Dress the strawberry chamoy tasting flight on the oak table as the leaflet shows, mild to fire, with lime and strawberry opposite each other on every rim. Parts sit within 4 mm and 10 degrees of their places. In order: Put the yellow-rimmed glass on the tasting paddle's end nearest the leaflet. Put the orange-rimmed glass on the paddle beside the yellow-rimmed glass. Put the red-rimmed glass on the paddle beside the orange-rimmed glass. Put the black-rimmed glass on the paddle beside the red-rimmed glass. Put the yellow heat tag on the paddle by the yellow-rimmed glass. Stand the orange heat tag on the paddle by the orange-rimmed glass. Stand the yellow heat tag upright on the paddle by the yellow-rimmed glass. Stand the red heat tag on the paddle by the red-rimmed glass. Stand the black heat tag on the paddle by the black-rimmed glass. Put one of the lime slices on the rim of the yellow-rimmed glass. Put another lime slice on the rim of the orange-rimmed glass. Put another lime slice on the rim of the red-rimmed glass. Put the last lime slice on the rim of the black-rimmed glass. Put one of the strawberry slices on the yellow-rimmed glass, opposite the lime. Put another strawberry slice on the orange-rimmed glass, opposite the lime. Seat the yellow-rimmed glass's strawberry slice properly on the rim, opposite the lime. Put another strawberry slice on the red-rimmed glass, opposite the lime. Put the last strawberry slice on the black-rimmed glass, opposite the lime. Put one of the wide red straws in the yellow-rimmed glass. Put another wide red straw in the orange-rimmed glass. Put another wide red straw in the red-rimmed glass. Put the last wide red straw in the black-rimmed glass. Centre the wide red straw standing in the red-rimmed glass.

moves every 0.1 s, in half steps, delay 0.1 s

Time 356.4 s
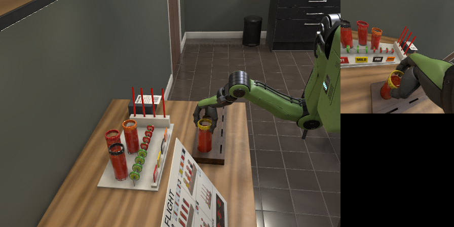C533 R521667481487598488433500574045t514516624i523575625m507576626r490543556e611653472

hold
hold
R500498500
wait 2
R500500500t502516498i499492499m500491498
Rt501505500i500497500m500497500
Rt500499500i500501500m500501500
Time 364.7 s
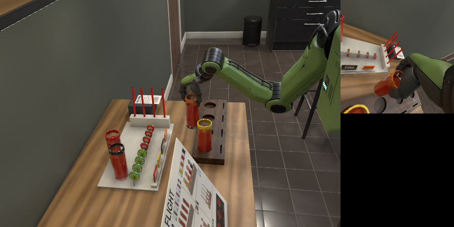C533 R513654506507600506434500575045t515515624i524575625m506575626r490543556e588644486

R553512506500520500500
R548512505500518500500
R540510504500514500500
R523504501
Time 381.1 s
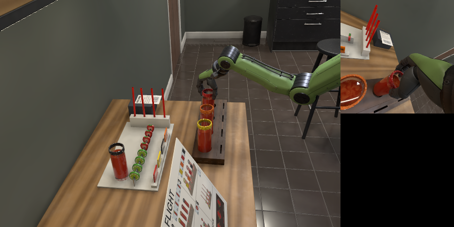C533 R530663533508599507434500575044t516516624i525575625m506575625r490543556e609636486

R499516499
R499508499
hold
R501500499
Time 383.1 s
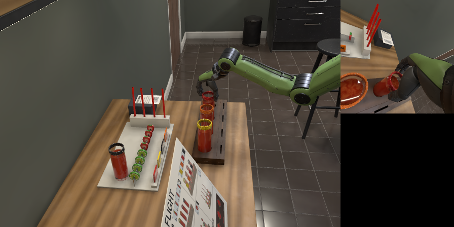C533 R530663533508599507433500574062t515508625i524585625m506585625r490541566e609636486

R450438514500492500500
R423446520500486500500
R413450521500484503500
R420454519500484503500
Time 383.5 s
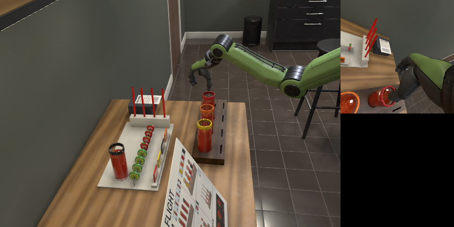C533 R520651536508599508429500570062t515508625i524585625m506585625r490541566e598627487

R436460516500488503500
R452466509500490503500
R473482503501494501500
R490492501
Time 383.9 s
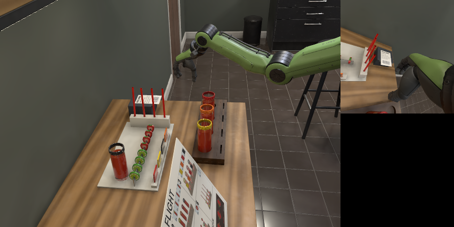C533 R506643539506599508423499564062t515508625i524585625m506585625r490541566e586614488

hold
R500500500501500501500
hold
B500500501
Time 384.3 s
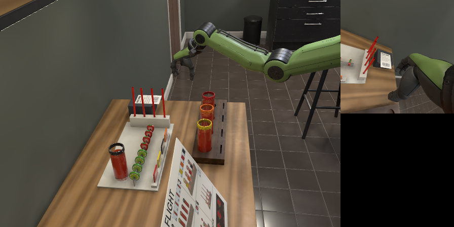C533 R505642539505599509422498563062t515508625i524585625m506585625r490541566e585613487

B501500508
B503500521
R497500497 B506500537
B508500551
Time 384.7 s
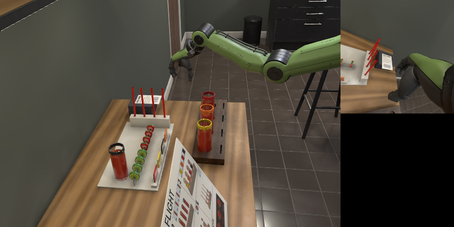C533 R501642536504599509421498561062t515508625i524585625m506585625r490541566e582613486

R495500497 B510501562
R498500497 B511501570
B511501575
B511501576
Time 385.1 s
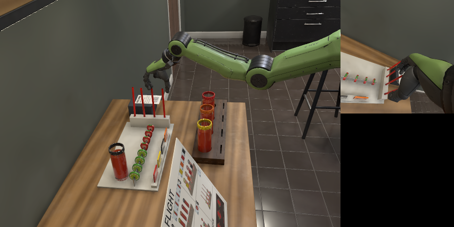C533 R472642506503600510410498544062t515508625i524585625m506585625r490541566e559613470

R499500498500500500500 B511501574
R499500498 B511501567
R500500500 B509501558
B507500547
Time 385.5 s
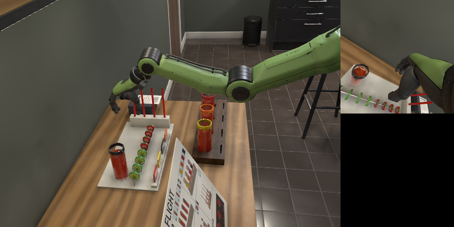C533 R450642472501600510404498527062t515508625i524585625m506585625r490541566e545613456

R503498503 B505500533
B503500518
R503498503
R501500504500500500500
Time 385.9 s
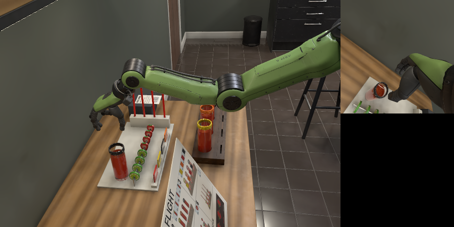C533 R441642452500599510401498517062t515508625i524585625m506585625r490541566e537613446

hold
hold
hold
R502520500
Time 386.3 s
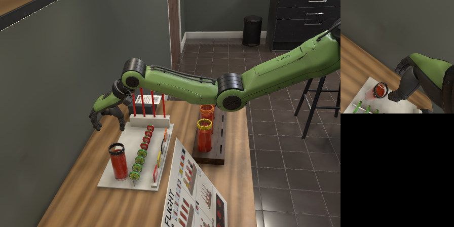C533 R442642453500599510401498517062t515508625i524585625m506585625r490541566e537613446

R504542501500500498500
R506566501
R506572501500500498500
R506578501
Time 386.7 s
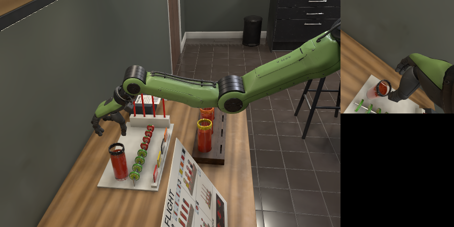C533 R442650453501599510401499517062t515508625i524585625m506585625r490541566e538615446

R504574499
R502562500500498500500
R500548500
R500524500
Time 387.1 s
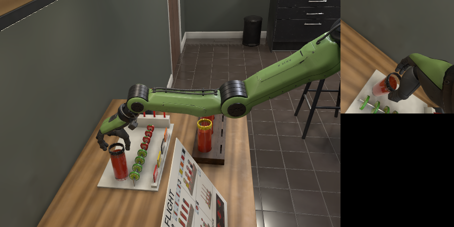C533 R443665453502599510401500516062t515508625i524585625m506585625r490541566e540619446

hold
hold
Rt500503500i500496500m500496500
R500500500t500504500i500495500m500495500
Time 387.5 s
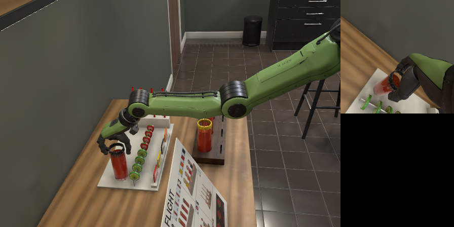C533 R443668453502599510401500516061t515508625i524585625m506585625r490541566e540619446

Rt500504500i500495500m500495500
Rt500504500i500495500m500495500
Rt500504500i500495500m500495500
Rt500504500i500495500m500495500
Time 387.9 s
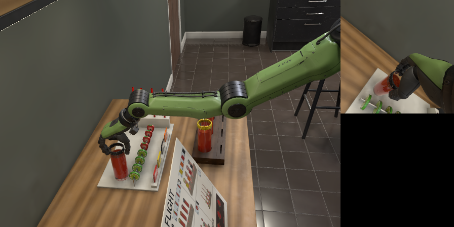C533 R443668453502599510401500516051t515513625i524579625m506579625r490541566e540619446

Rt500504500i500501500m500495500
Rt500502500i500499500m500499500
Rt501510499i499495500m500496499r500500498
Rt501518497i499490499m500492498r500500497
R500496500t501520496i499490498m500490497
R500480500t501521496i499488498m500488497r500500497
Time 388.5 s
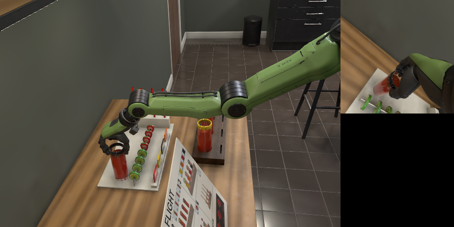C533 R443668453502599510401500516045t515516624i524577626m506576625r490541563e540619446

R500458500500502500500i499488498r500500497
R497428497
R498408492r500501497
R503398489
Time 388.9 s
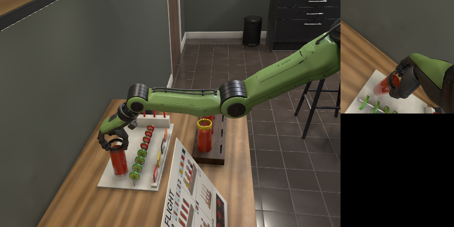C533 R443661454502599510401500517045t515516624i524576625m507576625r490541560e540618446

R512398489
R518398489500502500500r500501497
R522402490
R525416492
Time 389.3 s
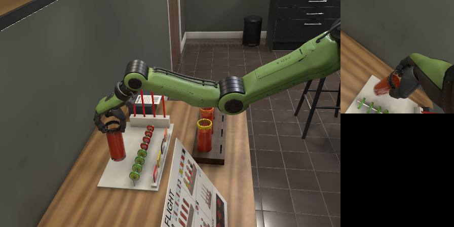C533 R445641451501599510402500517044t515516625i524576625m507575625r490542558e538615446

R521434493
R513462495500500498500
hold
hold
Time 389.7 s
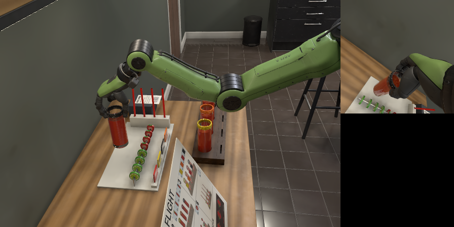C533 R449627450502599510402500518044t515516625i524576625m507575625r490543556e537613447

R500498500
hold
B499500494
B498500483
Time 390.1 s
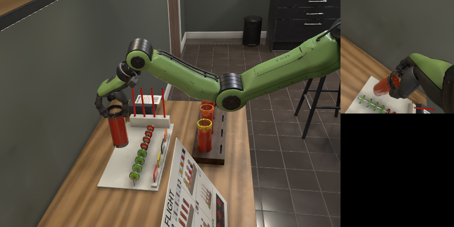C533 R449627450502599510402501518044t515516625i524576625m507575625r490543556e537613447

B497500468
R503496503 B495500456
R504496505 B494500445
B492500436
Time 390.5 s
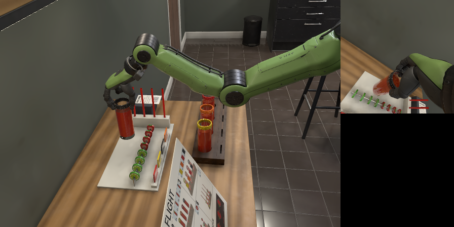C533 R456628468503599510404501527044t515516625i524576625m507575625r490543556e545613458

R504496500 B492501428
B491501423
R503496501 B491501420
B490501419
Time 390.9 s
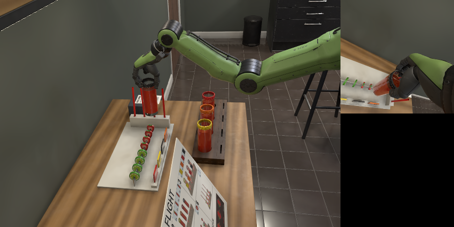C533 R475627500505599509410501544044t515516625i524576625m507575625r490543556e559613472

R502496499500500500500 B491501420
R503496498 B491501424
B492501430
R500496497 B493501438
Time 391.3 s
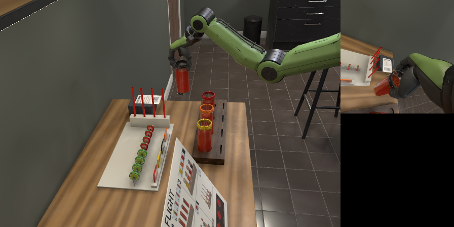C533 R507627534507599507423501563044t515516625i524576625m507575625r490543556e582613488

B494500448
B495500459
R498498496 B497500471
B499500484
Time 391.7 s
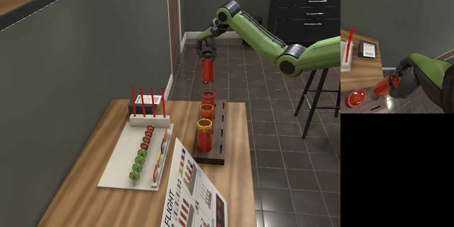C533 R535627554508599506434501575044t515516625i524576625m507575625r490543556e602613496

R495498496
hold
hold
hold
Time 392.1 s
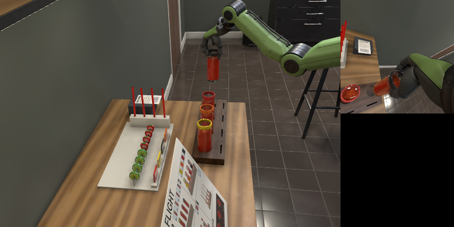C533 R537628555508599506435501576044t515516625i524576625m507575625r490543556e602613496

hold
R498520503
R492546507500500500500
R490574510
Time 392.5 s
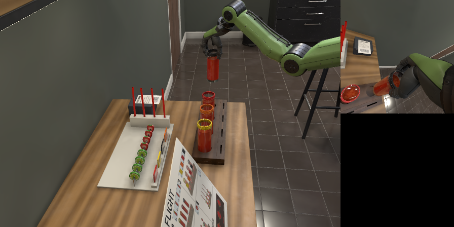C533 R537629555508600506435500576044t515516625i524576625m507575625r490543556e602613496

R492584511
R496590512
R497588510
R497574508502498501500
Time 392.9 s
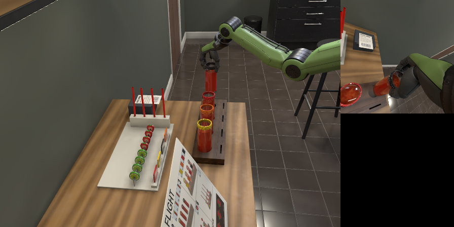C533 R535646558508600505435501576044t515516625i524576625m507575625r490543556e604617495

R499558504
R500528503
R501508498
hold
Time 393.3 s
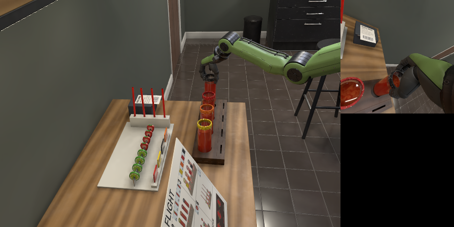C533 R535659559508600506435501576044t515516625i524576625m507575625r490543556e605619494

R501496498
R500496500
R500500500
R501502498
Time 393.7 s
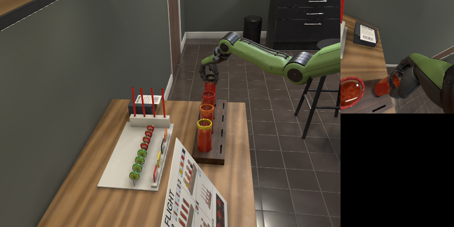C533 R535659559508600506435500576044t515516625i524576625m507575625r490543556e605619493

R501504498
R500506497
R500510497
R500512500
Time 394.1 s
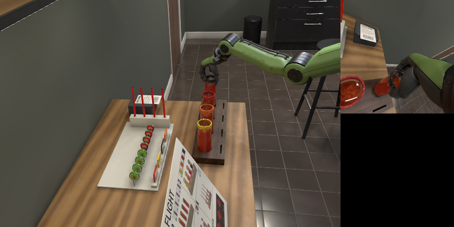C533 R535660559508600506435500576044t515516625i524576625m507575625r490543556e605620493

R500514500500498500500
R501514498
R500514497
R501514498
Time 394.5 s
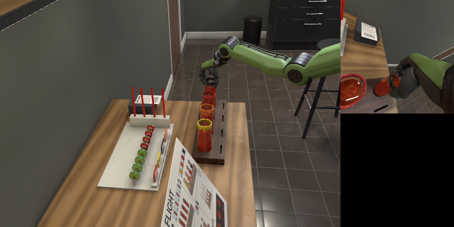C533 R535664559508599506434501575044t515516625i524576625m507575625r490543556e605620493

R500508500
hold
hold
hold
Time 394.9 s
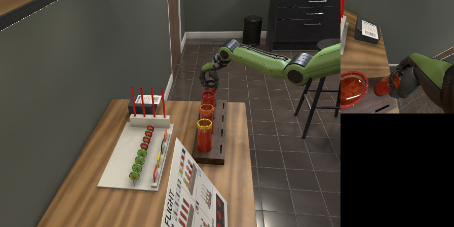C533 R535666559508600506434501575044t515516625i524576625m507575625r490543556e605620493

hold
hold
hold
R502496497
hold
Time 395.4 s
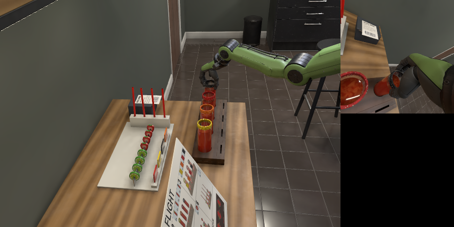C533 R535666559508600506434501575044t515516625i524576625m507575625r490543556e605620493

hold
R500496500
hold
R500498500t501511498i499494499m500494498
Rt500499500i500499500m500499500
Rt500499500i500502500m500502500
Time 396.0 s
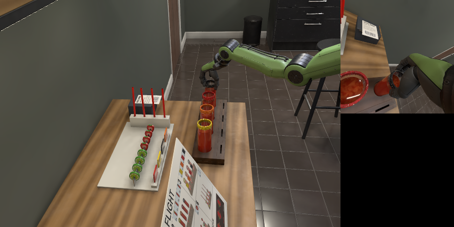C533 R535666559508600506434501575045t515516624i524576625m507576625r490543556e605620493

Rt500498500i500503500m500503500
Rt500498500i500504500m500504500
Rt500493500i500508500m500508500r500499502
Rr500499505
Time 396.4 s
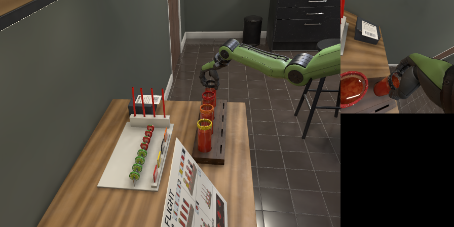C533 R535666559508600506434500575051t515513625i524579625m507578625r490543556e605620493

Rt500496500r500499506
Rm500502500r500499506
Rr500499505
R500490497
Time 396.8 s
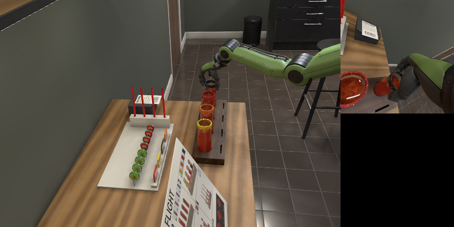C533 R535666559508600506434500575063t515507625i524586625m507585625r490541563e605620493

R498472499r500500502
R496452492501498498500
R492440481504494501500
R482448454506488505500
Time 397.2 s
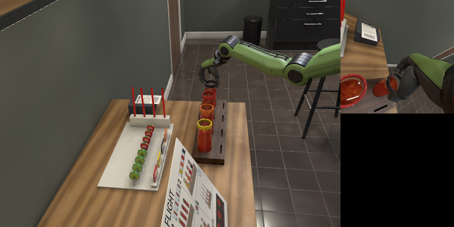C533 R534659558508599507433500574063t515507625i524586625m507586625r490541565e605621493

R476466419507482508500
R475486394507476510500
R480500380506474509500
R486506379504476511500
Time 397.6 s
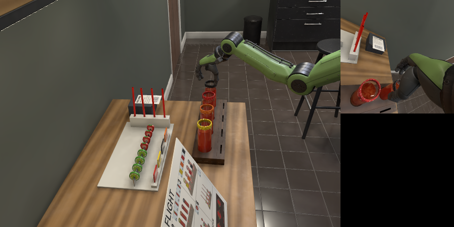C533 R530653545502599513425493566063t515507625i524586625m507586625r490541565e607628486

R491506386503476510500
R494506401503480510500
R496504419501484508500
R496504445499490504500
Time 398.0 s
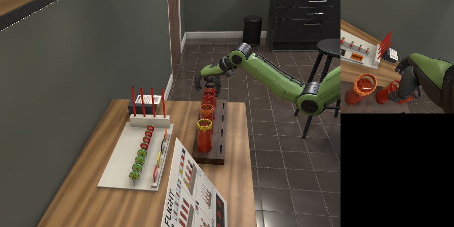C533 R528654522492599515416485553063t515507625i524586625m507586625r490541565e612640473

R498502473499494502500
hold
hold
hold
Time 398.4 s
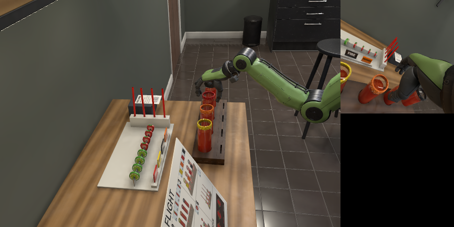C533 R528654515489598515414483548063t515507625i524586625m507586625r490541565e613643468

hold
hold
R498500499
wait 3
Rt500508500i500492500m500491500
R500498500t500511500i500488500m500488500
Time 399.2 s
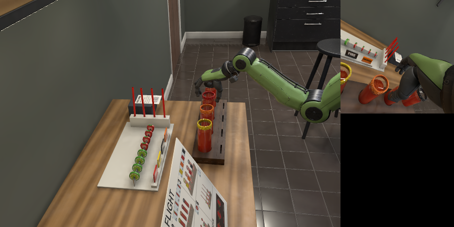C533 R527654515489598515414483548063t515507625i524585625m507585625r490541565e613643468

Rt500511500i500488500m500488500
Rt500510500i500488500m500487500
Rt500510500i500494500m500495500
Rt500510500i499494500m500494500
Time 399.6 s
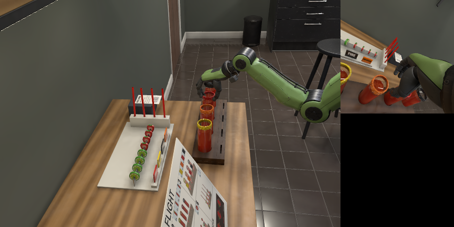C533 R527654515489598515414483548032t515522625i524569626m507568626r490541565e613643468

Rt500501499m500497499
Rt500505498i499494499m499493498r500500499
Rt500501500i500499500m500499500r500499501 B501500502
Rt500507499i500497499m500498499r500500499 B504500513
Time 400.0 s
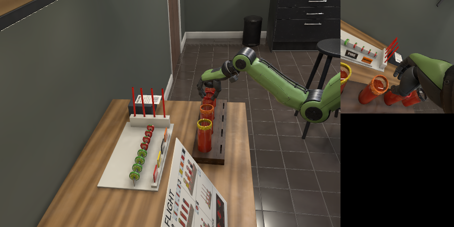C533 R527654515489598515414483548022t515527624i523565625m506564624r490541565e613643468

Rt501511498i500496499m500497499r500500497 B508500530
R496500499t500499500i501500500m500501500r500500501 B513501547
Rt500501500i500499500m500499500r500500501 B517501560
Rt499494502i500503501m500503502r500500502 B520501568
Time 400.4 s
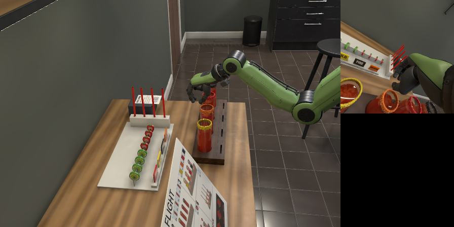C533 R513654504488598513410483540015t516533623i524563625m506563624r490540565e605643467

R497502500 B520501571
R499500499m500502501 B519501569
B517501561
B514501549
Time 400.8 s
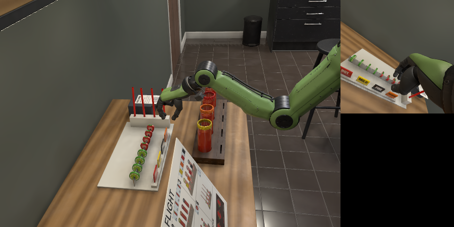C533 R486654479486598511404484521021t515529625i523565625m506565626r490540566e584642460

R503498500 B510500534
R504498502 B505500515
R505498504
hold
